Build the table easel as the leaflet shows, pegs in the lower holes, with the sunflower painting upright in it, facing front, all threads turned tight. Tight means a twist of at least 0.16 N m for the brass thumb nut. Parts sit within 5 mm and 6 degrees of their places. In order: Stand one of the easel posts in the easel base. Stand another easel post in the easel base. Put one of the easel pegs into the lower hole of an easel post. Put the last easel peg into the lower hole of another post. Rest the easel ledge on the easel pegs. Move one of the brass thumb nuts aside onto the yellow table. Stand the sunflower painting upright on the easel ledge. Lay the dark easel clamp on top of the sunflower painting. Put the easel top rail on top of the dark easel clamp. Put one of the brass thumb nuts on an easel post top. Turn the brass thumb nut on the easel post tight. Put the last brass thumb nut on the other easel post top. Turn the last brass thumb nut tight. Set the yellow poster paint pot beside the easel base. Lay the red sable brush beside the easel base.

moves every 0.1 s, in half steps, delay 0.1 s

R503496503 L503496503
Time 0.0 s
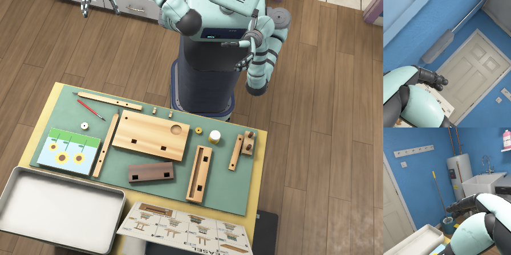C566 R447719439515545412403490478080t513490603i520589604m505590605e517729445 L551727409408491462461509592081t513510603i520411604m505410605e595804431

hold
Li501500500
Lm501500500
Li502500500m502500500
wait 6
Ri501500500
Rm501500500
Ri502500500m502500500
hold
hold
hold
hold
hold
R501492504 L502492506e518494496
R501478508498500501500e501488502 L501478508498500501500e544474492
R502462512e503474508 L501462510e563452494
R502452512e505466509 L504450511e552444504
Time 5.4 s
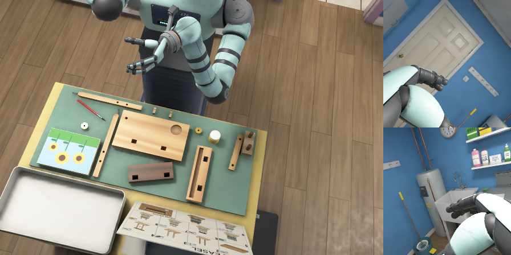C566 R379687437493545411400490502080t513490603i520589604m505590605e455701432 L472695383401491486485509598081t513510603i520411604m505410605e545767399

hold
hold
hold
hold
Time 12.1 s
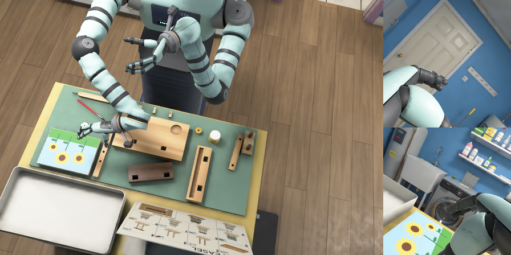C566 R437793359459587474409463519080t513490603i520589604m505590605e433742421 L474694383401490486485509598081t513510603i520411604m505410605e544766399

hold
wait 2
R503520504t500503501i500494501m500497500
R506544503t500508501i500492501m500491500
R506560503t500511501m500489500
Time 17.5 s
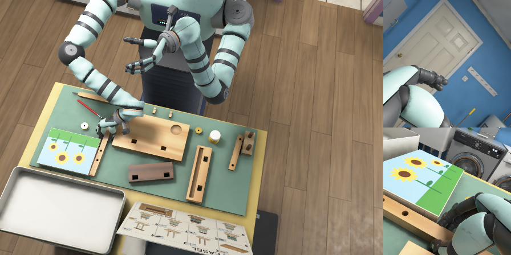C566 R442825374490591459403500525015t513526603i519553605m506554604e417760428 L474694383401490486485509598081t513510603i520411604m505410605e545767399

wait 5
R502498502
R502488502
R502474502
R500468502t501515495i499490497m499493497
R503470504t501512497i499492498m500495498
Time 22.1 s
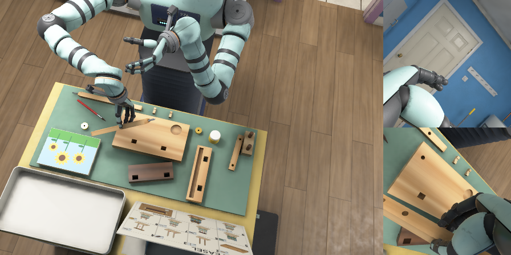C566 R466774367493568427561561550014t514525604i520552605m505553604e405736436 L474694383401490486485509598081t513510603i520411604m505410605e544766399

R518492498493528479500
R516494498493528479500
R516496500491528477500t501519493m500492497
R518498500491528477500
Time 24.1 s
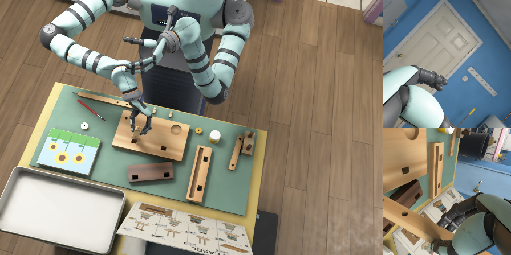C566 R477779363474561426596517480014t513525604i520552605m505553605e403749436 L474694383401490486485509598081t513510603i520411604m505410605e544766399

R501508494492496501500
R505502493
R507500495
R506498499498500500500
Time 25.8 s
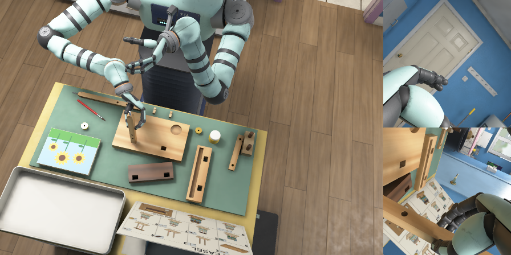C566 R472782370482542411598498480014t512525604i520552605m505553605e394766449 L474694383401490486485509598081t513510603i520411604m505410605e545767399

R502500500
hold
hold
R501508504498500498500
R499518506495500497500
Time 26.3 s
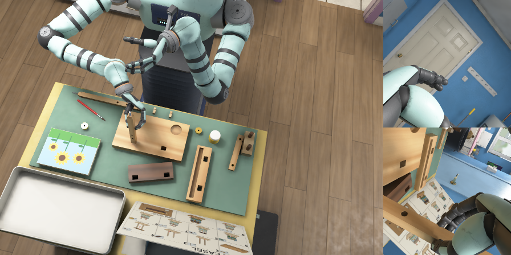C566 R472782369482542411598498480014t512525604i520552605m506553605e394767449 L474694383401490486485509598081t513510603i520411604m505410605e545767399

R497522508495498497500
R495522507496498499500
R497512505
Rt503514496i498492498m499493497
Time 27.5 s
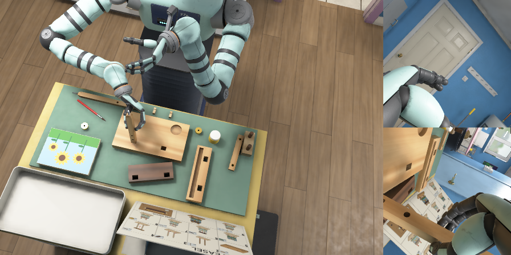C566 R471787371484539409598495481025t512521604i520557605m506558605e393772452 L474694383401490486485509598081t513510603i520411604m505410605e545766399

hold
hold
hold
R503496506
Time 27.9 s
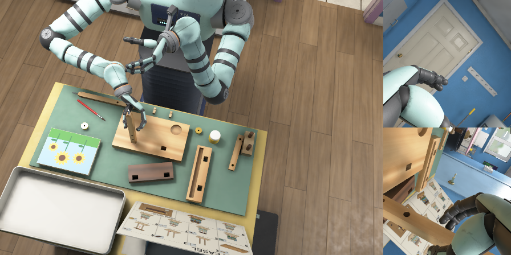C566 R471787371484539409598495481033t512517604i520562605m506562605e393772452 L474694383401490486485509598081t513510603i520411604m505410605e545767399

R504490518
R506482531
R509480537
R511482533m499500500e494492503
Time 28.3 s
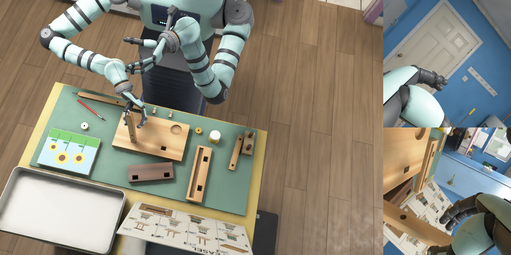C566 R472785376484539409598496480033t512517604i520562605m506562605e392772454 L474694383401490486485509598081t513510603i520411604m505410605e545767399

R507488519e498492500
R503494508e500498500
hold
hold
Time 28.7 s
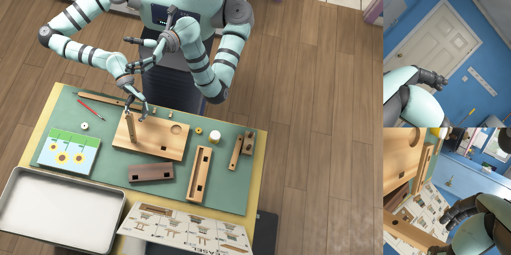C566 R473783378484539409598495481033t512516604i520562605m505562605e392771454 L474694383401490486485509598081t513510603i520411604m505410605e545767399

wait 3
R502496502
hold
hold
R493504511509508489500t500498500i500502500m500502500
R487510520517514479500
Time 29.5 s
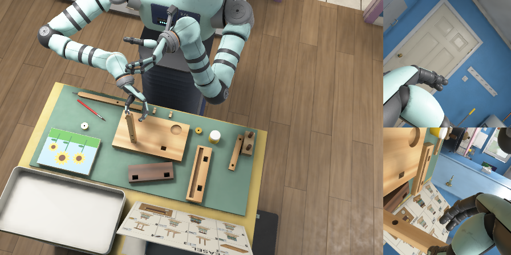C566 R472784379483542411597493478034t512516604i520563605m505563605e391772455 L474694383401490486485509598081t513510603i520411604m505410605e545766399

R483512523519516475500
R481512523519516475500
R481514523521518475500
R483514523521518475500
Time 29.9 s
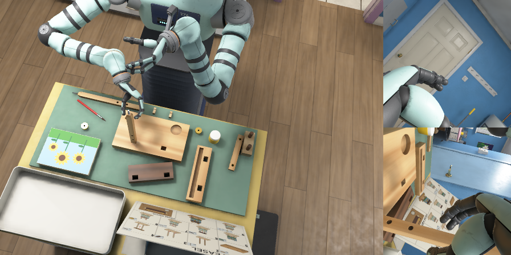C566 R467788384482558421591479464037t512515604i520564605m505564605e389775460 L474694383401490486485509598081t513510603i520411604m505410605e545766399

R483514521521516475500
R483514523521516475500
R481512523519518475500
R481512521519520475500
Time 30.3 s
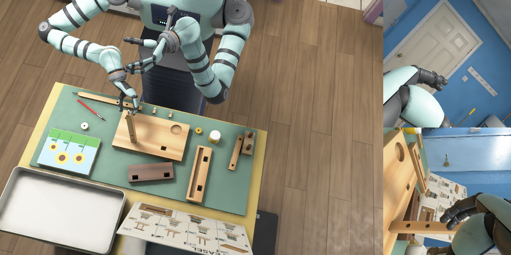C566 R463792389486572433580468449037t512515604i520564605m505564605e387778466 L474694383401490486485509598081t513510603i520411604m505410605e545767399

R481514521521518475500
R481516523521518475500
R481516523519520477500
R481514521519520477500
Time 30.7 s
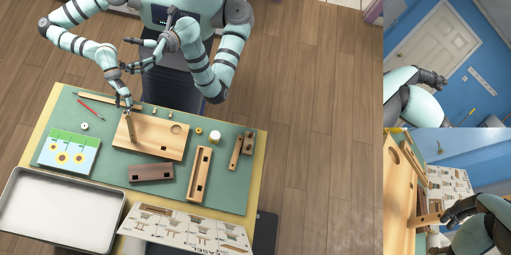C566 R459796394492584446564463433037t512515604i520564605m505564605e386780472 L474694383401490486485509598081t513510603i520411604m505410605e545767399

R481514521519520477500
R481516523519520477500e490498528
R481516523519520477500
R479516523519522477500
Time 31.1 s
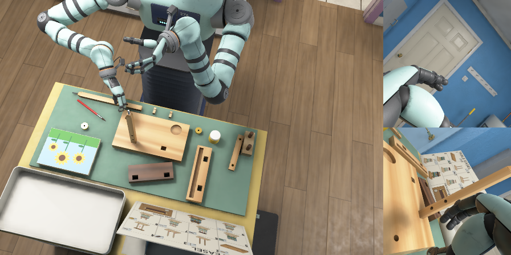C566 R454801400503592461543464417037t512515604i520564605m505564605e384780479 L474694383401490486485509598081t513510603i520411604m505410605e545767399

R479516521519522477500
R481516523519522477500
R479516523519522477500
R479518523519522479500
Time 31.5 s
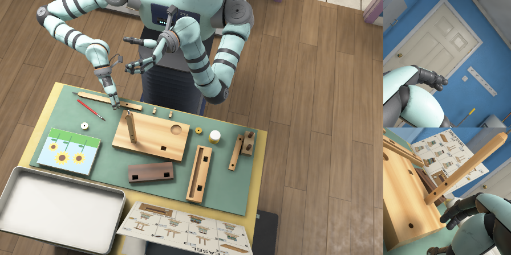C566 R450805405513595472525470408037t512515604i520564605m505564605e382779486 L474694383401490486485509598081t513510603i520411604m505410605e545767399

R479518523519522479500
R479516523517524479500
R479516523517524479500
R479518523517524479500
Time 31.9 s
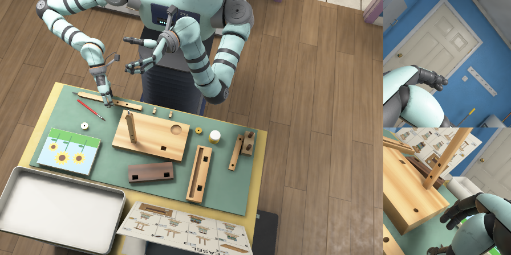C566 R445810410525595482504480402037t512515604i520564605m505564605e381778494 L474694383401490486485509598081t513510603i520411604m505410605e545767399

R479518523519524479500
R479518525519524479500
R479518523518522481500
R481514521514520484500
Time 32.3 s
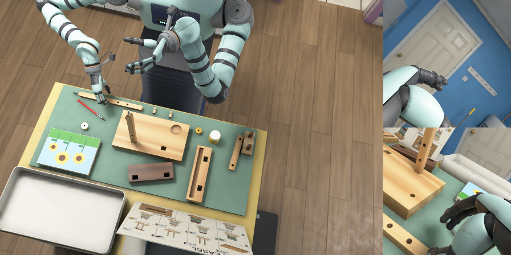C566 R440815416539592490482497402037t512515604i520564605m505564605e380776501 L474694383401490486485509598081t513510603i520411604m505410605e545767399

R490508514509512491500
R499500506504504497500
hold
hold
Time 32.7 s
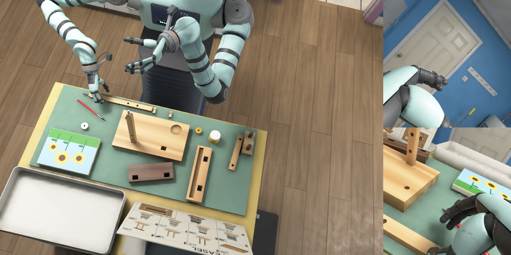C566 R439815417541591491478500402037t512515604i520564605m505564605e380775503 L474694383401490486485509598081t513510603i520411604m505410605e545767399

R509510505
R513524506
R513526506
R511526505t500503500i500497500m500498500
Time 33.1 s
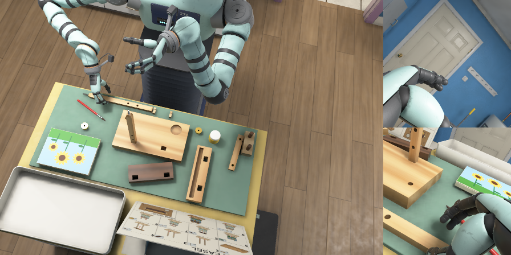C566 R441820418541591491479500402037t512515604i520564605m505564605e381780503 L474694383401491486485509598081t513510603i520411604m505410605e545767399

R508524503t500508500i500492500m500492500
R508520503t500512500i500488500m500489500
R506510503t500508500i500491500
Rt501505499i499498499m500498499
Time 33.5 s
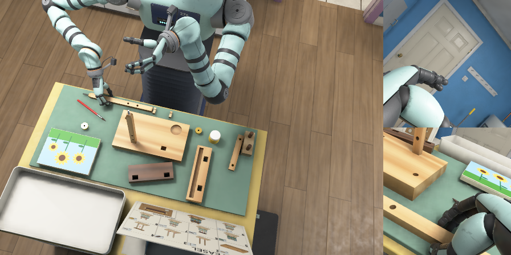C566 R442825418541591491479500402018t512524604i520555605m505555605e383784504 L474694383401491486485509598081t513510603i520411604m505410605e545767399

Rt501511497i499496498m500496498
Rt502516494i499493497m500494497
Rt501511496i499494498m500495498
Rt501511497i499493498m500494498
Rt501510497
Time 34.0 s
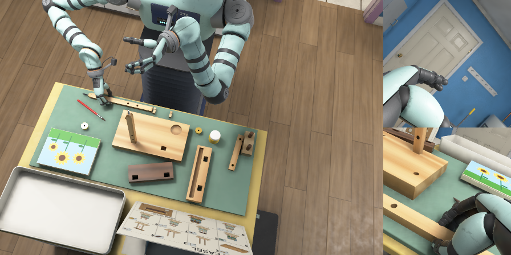C566 R442825418541591491479500402015t513527603i520555605m505555604e383784504 L474694383401491486485509598081t513510603i520411604m505410605e545767399

hold
Rt501511497
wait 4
R502494502
R500484500
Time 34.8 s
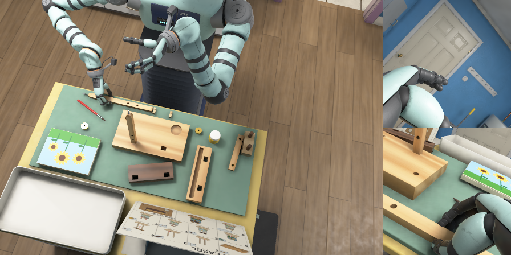C566 R442825418541591491479500402015t513526604i520554604m506554604e383784504 L474694383401491486485509598081t513510603i520411604m505410605e545767399

R500472500
R502468502
R503472504
R502482502
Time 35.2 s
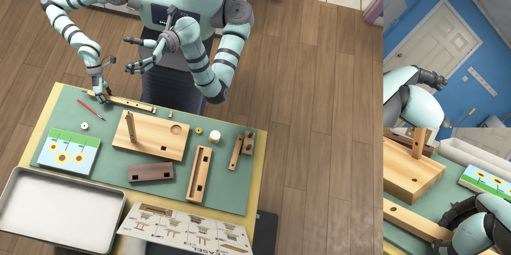C566 R442820418541591491478500402015t513526604i520554604m506554604e382780503 L474694383401490486485509598081t513510603i520411604m505410605e545767399

Rt501513496m499494498
R502496502t501515495i499492498m499493498
Rt501517494i499491498m499492497
R504494501498498500500t501518494
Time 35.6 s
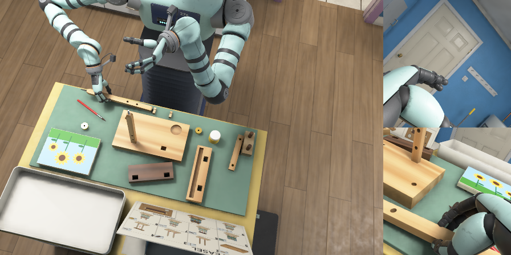C566 R442818418541591491479500402015t512526604i520554605m505554604e381780503 L474694383401491486485509598081t513510603i520411604m505410605e545767399

R520482495497492506500m500491497
R537468491494486513500i499490497
R553458487490480517500
R565454485489476520500t505518494e516524425
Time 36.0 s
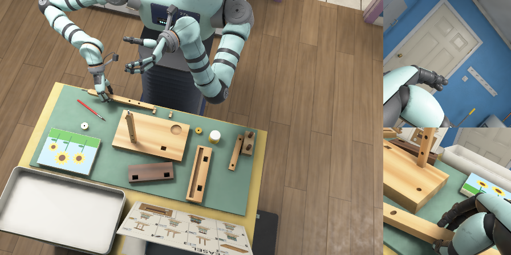C566 R446814416535593491486495401014t509527603i520554605m505554605e382781494 L473694383401491486485509598081t513510603i520411604m505410605e545767399

R561460486492478517500e544574441
R551468489494482513500t507519493i499494498m500489496e605650469
R541472492493486511500t506516494i499497499m500486495e669686483
R536476495493488511500e717664478
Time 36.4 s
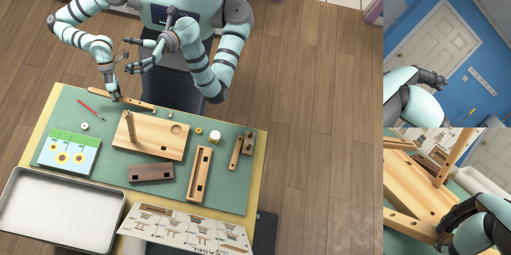C566 R456806413525596489502488401008t511530603i519544602m505556606e403808485 L474694383401491486485509598081t513510603i520411604m505410605e545767399

R547472492494484515500e712604455
R562462483491478521500t503514495m499485493e627532428
R569456476489474524500t502512496i500501501m499485494e549488417
R567456475489474524500t502513495m500490496e523472414
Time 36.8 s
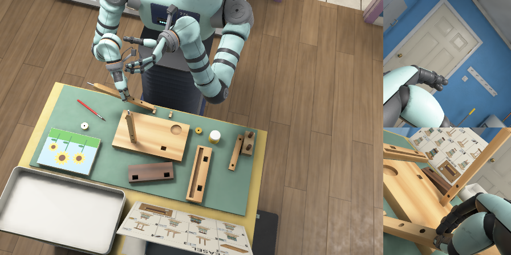C566 R466799409515598486518483403004t512531603i518543602m505554605e431819471 L474694383401490486485509598081t513510603i520411604m505410605e545767399

R565456471489474524500t503513496m500492498e521466416
R564458467489474522500t503511496i501501500m500493498e509456418
R564458463489474522500t502509498i501502501e495444418
R561458461487474522500t502505498i501503501m500493497e506444423
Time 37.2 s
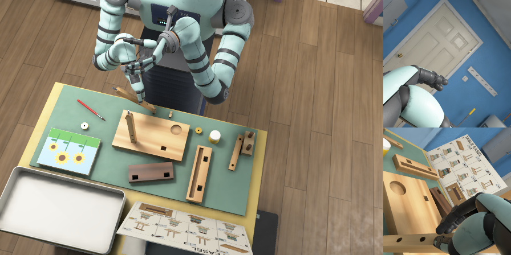C566 R479791401500598480539482410005t513531603i519544603m505555606e433809452 L474694383401490486485509598081t513510603i520411604m505410605e545767399

R561458457487474520500t499503499i501504501m500495498e523450434
R560460453489474520500t498502499i500503501m500497499e517442435
R560460451487474522500t498502499e505430437
R558462452487474522500t499504498
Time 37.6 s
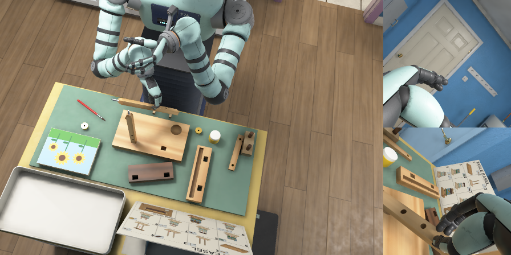C566 R493781389487594469561484423007t513530603i519548604m505552605e436795437 L474694383401490486485509598081t513510603i520411604m505410605e544767399

R550468453489474520500t500505499i500499500m500496499
R542476456489472520500t500495502i501503501m500500501e512452466
R533482459487472520500m500501501e502456473
R523488461487474520500t500494502
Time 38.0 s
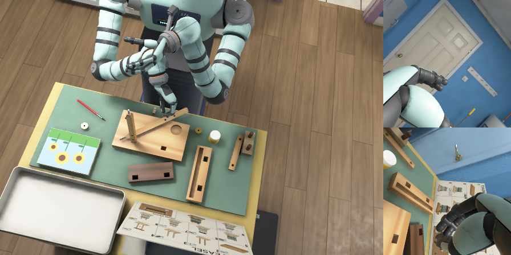C566 R501776379479589460576489436005t513532603i520549605m505550604e439784429 L474694383401490486485509598081t513510603i520411604m505410605e544767399

R517496461489474520500
R511500464487474522500
R507504465487474522500
R503506465489474522500
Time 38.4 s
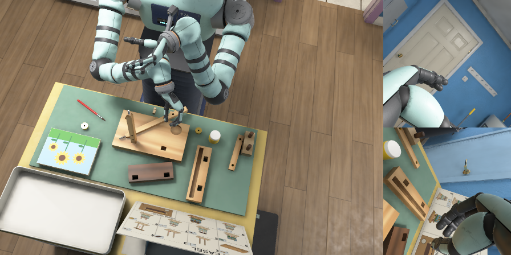C566 R505776369473580446589500455011t513528605i520551605m505551605e440779426 L474694383401490486485509598081t513510603i520411604m505410605e544767399

R501508466489474522500
R499508466487474520500
R500510468489474520500
R500512472489476520500
